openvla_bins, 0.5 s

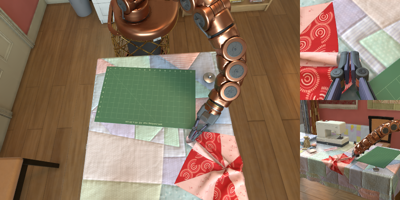R 171 143 709, -45 82 34, -78 -55 31, 2. Camera 759, -7 -41 -91

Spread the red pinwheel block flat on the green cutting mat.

127 127 127 128 128 128 13
